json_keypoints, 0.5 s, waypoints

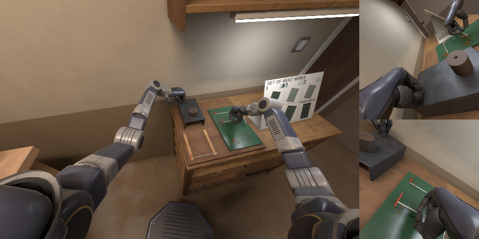R 616 -263 62, -10 13 -99, 95 32 -5, 0, tips 18 39 106, 19 52 108, 6 45 63, -10 43 56, -22 42 51. L 717 54 99, 19 -24 -95, -55 78 -30, 0, tips 15 -49 121, 22 -54 127, 4 -50 124, -12 -51 122, -27 -53 109. Base. Camera 108 7 622, 65 7 -75, 10 -99 0
{"right": {"points": [628.2, -278.2, 180.3, 607.0, -266.1, 62.4, 625.9, -259.6, 61.4], "thumb": [17.5, 38.9, 106.0], "index": [19.0, 52.2, 108.1], "middle": [6.4, 45.0, 62.6], "ring": [-10.1, 43.4, 55.8], "little": [-22.0, 41.8, 50.8]}, "left": {"points": [694.9, 82.5, 213.2, 711.6, 61.8, 95.8, 722.6, 46.2, 101.8], "thumb": [14.7, -48.9, 121.4], "index": [22.2, -54.1, 126.8], "middle": [3.9, -50.3, 123.8], "ring": [-12.3, -50.7, 121.7], "little": [-27.1, -52.6, 108.7]}, "base": [0.0, 0.0, 0.000]}

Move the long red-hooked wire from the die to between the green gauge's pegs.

{"right": {"points": [627.7, -277.5, 151.3, 606.1, -265.2, 33.4, 625.4, -258.8, 32.3], "thumb": [17.8, 44.1, 102.9], "index": [20.0, 46.8, 105.0], "middle": [6.4, 45.0, 62.5], "ring": [-10.4, 42.8, 56.0], "little": [-21.6, 41.8, 50.7]}, "left": {"points": [693.8, 80.4, 192.5, 706.7, 61.1, 74.3, 717.8, 45.4, 79.8], "thumb": [15.9, -49.9, 120.4], "index": [20.6, -44.1, 123.4], "middle": [3.7, -47.8, 123.8], "ring": [-12.3, -51.5, 121.7], "little": [-27.0, -52.7, 108.7]}}
